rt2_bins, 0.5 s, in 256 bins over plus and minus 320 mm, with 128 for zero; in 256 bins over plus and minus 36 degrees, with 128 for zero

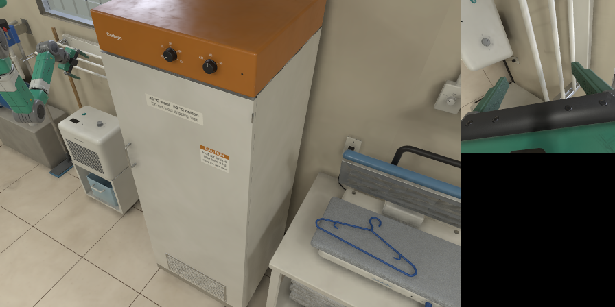R 496 225 306, 67 2 -74, 74 0 67, 110. Base. Camera -565 -1276 1232, 64 36 -68, 50 -87 0

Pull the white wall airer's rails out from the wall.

0 134 128 120 128 128 128 111 128 128 128
